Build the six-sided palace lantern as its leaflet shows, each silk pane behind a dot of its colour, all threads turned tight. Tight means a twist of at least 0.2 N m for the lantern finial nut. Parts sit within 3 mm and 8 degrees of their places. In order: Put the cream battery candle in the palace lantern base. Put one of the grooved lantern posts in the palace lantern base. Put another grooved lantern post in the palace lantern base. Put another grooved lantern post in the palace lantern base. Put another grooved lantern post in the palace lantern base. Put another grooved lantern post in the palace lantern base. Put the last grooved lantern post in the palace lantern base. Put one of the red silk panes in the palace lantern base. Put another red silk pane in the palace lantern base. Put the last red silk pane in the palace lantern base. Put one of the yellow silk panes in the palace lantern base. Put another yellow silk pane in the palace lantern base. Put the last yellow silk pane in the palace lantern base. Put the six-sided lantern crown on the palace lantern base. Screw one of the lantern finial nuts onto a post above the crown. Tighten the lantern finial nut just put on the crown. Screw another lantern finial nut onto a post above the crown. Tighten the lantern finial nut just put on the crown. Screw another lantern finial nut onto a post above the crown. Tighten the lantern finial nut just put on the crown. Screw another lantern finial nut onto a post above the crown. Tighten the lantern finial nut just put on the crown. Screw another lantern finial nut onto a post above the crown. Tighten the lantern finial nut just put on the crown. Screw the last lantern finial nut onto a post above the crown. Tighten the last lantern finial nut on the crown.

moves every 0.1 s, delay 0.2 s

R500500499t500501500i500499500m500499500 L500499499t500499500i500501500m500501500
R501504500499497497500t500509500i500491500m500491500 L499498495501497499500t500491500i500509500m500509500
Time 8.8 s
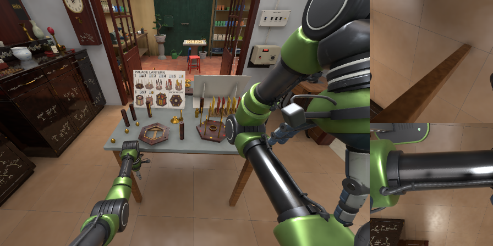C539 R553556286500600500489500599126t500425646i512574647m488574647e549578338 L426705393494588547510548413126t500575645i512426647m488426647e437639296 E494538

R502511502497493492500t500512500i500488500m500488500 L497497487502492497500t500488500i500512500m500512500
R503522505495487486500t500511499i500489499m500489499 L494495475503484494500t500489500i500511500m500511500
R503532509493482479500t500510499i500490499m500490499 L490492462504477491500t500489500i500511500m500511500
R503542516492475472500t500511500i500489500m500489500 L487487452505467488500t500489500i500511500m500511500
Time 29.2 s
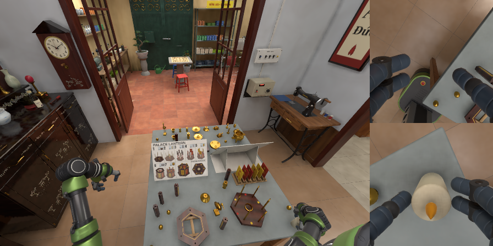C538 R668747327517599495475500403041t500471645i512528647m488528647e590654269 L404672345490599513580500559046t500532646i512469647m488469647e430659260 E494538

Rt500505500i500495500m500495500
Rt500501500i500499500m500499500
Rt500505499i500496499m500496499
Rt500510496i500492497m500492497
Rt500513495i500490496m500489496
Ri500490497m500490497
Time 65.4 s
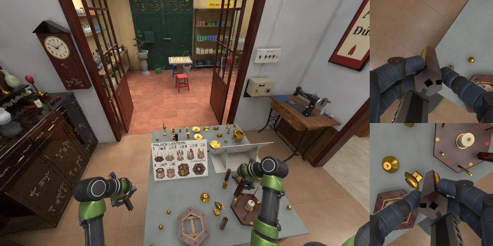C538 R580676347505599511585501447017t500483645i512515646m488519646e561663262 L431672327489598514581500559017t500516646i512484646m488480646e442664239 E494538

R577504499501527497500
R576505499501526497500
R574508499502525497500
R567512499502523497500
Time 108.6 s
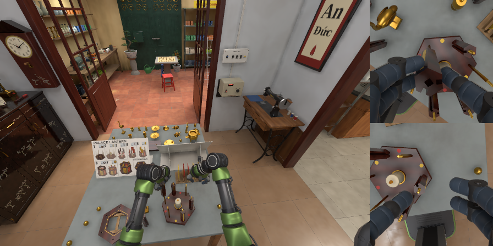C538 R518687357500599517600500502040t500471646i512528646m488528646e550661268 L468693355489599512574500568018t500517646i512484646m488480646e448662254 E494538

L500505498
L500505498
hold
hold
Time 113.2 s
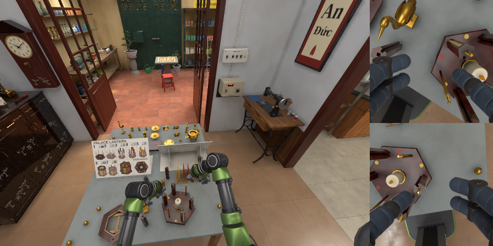C538 R518687357500599517600500502040t500471646i512528646m488528646e550661268 L457705340490599514580500559045t500532646i512469647m488469647e444664236 E494538

L468536484501515500500
L481534494501510500500
L492525499
hold
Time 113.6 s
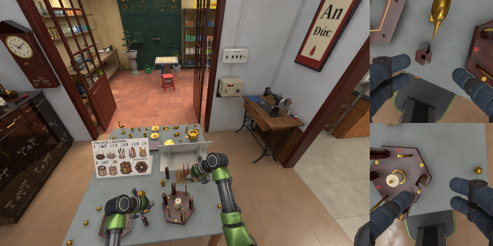C538 R519687357500599517600500502040t500471646i512528646m488528646e550661269 L442715327493599516591500542045t500532646i512469647m488469647e446664226 E494538

hold
L500500498500500500500
hold
hold
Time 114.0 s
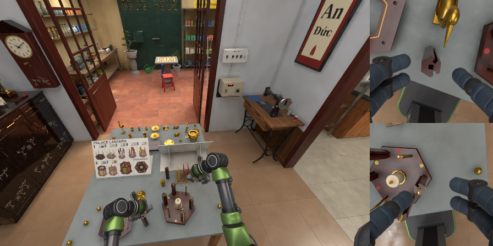C538 R519687357500599517600500502040t500471646i512528646m488528646e550661268 L441720327493598516592500540045t500532646i512469647m488469647e446664226 E494538

L501508499t500495500i500505500m500505500
L501516499
L501522499t500498500i500501500m500501500
L501523499t500495498i500504499m500504499
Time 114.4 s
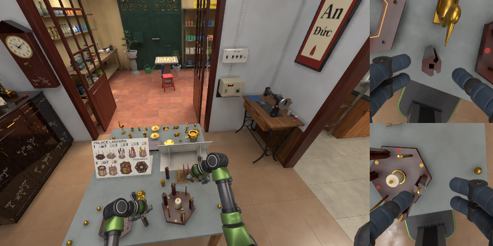C538 R519687357500599517600500502040t500471646i512528646m488528646e550661268 L441721327493599516592500540041t500529646i512472647m488471647e446664226 E494538

L501521499t500499500i500501500m500502500
L500518499
L500512499
hold
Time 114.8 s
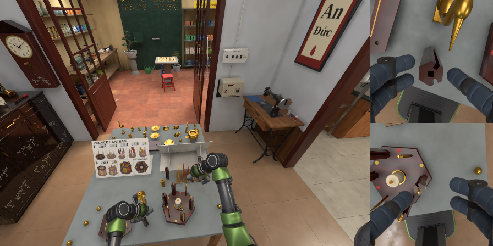C538 R519687357500599517600500502040t500471646i512528646m488528646e550661268 L441729327493599516592500540034t500526645i512474646m488475646e445664227 E494538

hold
hold
Lt500495500i500504500m500504500
Lt500494500i500505500m500505500
Lt500494500i500505500m500505500
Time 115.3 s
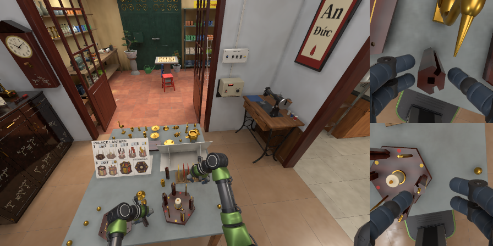C538 R519687357500599517600500502040t500471646i512528646m488528646e550661268 L441732327493598516592500540035t500527646i512474646m488475647e445664227 E494538

Lt500494500i500505500m500505500
Lt500494500i500505500m500505500
Lt500499500i500505500m500501500
Lt500496498i500501499m500502499
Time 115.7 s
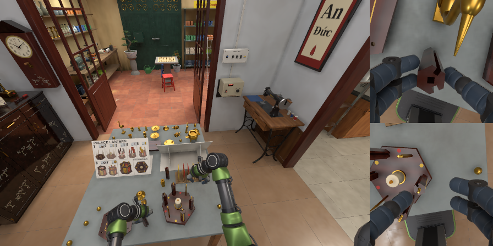C538 R519687357500599517600500502040t500471646i512528646m488528646e550661268 L441731327493598516592500540023t500520646i512480647m488480647e445664227 E494538

Lt500491496i500504498m500506498
Lt500486495i500508497m500510497
Lt500486495i500510497m500511496
Lt500488495m500512496
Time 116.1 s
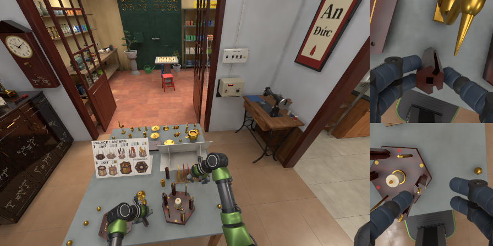C538 R519687357500599517600500502040t500471646i512528646m488528646e550661268 L441732327493599516592500540020t500518645i512481646m488480647e445664227 E494538

hold
hold
L500489499t500489496
L500478499
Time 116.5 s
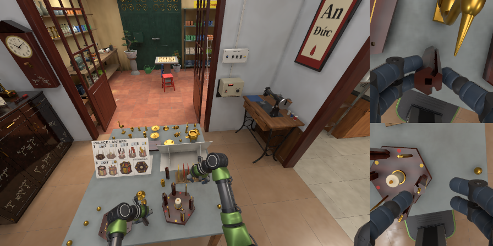C538 R519687357500599517600500502040t500471646i512528646m488528646e550661268 L441732327493599516592500540019t500517645i512482646m488480647e445664227 E494538

L500465499
L501456499
L503446499499499500500
L507441498498498500500
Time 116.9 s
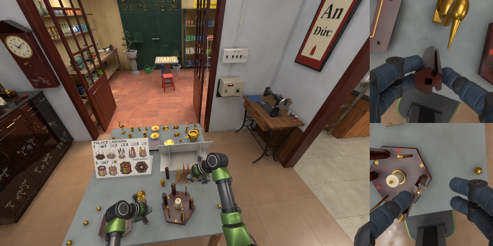C538 R519687357500599517600500502040t500471646i512528646m488528646e550661268 L441724327493598516592500540019t500517645i512482646m488480647e446664226 E494538

L517440498496495499500
L529442498495492498500
L541446502496487499500
L548450507498484500500
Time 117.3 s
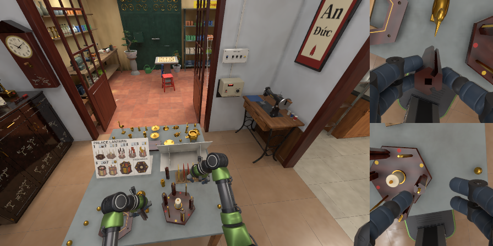C538 R519687357500599517600500502040t500471646i512528646m488528646e550661268 L445704327493599513590500543019t500517645i512482646m488480647e445664227 E494538

L552453512501482502500
L553457515502481502500
L552471516504481502500
L548488516504482500500
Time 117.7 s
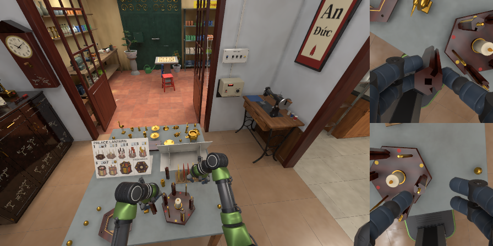C538 R519687357500599517600500502040t500471646i512528646m488528646e550661268 L463685330489599510579503562019t500517645i512482646m488480647e445664236 E494538

L534506510503487500500
L518516505
L506514501
L501508499
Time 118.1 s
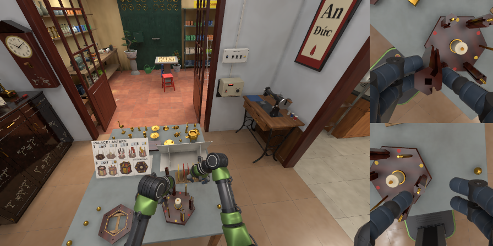C539 R518687357500599517600500502040t500471646i512528646m488528646e550661268 L476684335486598511567501574019t500517645i512482646m488480647e447664240 E494538

L500502499501500499500
hold
hold
L500501500497499500500m500513495
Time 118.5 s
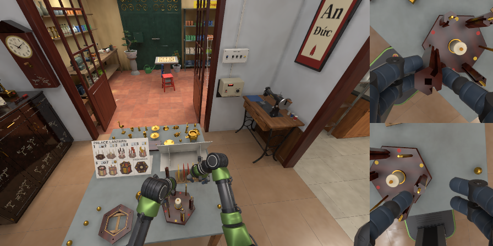C538 R519687357500599517600500502040t500471646i512528646m488528646e550661268 L477686335487598512567500575019t500517645i512482646m488480647e447664240 E494538

L500503501494498500500
L500502501494498500500
hold
hold
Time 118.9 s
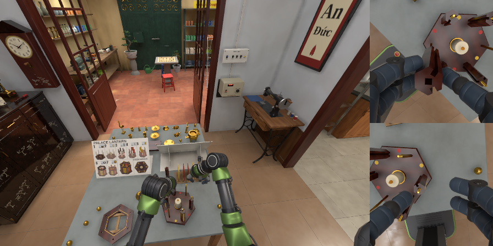C538 R518687357500599517600500502040t500471646i512528646m488528646e550661268 L477687336487599507565504576019t500517645i512483646m488480646e447664243 E494538

hold
hold
hold
L500500499
L500502499
